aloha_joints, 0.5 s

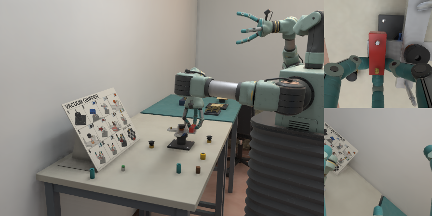R joints 89 59 -19 130 -124 90 -84, 424 -219 561, 82 57 -7, 58 -81 12, 142, tips 0 -82 147, 71 41 147, -71 41 147. L joints 92 13 -93 84 -123 110 86, 523 27 100, -3 4 -100, 63 78 2, 15, tips 0 17 146, 17 -10 145, -8 -5 145. Torso joints 361. Base. Camera -241 1242 538, 60 -76 -24, -78 -62 1
[1.611, 0.230, -1.623, 1.461, -2.141, 1.922, 1.497, 0.10, 0.000, 0.017, 0.146, 0.017, -0.010, 0.145, -0.008, -0.005, 0.145, 1.551, 1.026, -0.326, 2.272, -2.163, 1.572, -1.468, 1.00, 0.000, -0.082, 0.147, 0.071, 0.041, 0.147, -0.071, 0.041, 0.147, 0.361, 0.000, 0.000, 0.000]

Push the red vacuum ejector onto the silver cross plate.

[1.603, 0.228, -1.626, 1.457, -2.144, 1.915, 1.499, 0.00, -0.001, -0.004, 0.134, -0.009, 0.007, 0.126, 0.012, 0.007, 0.129, 1.551, 1.025, -0.327, 2.270, -2.164, 1.572, -1.469, 1.00, 0.000, -0.082, 0.147, 0.071, 0.041, 0.147, -0.071, 0.041, 0.147, 0.361, 0.000, 0.000, 0.000]
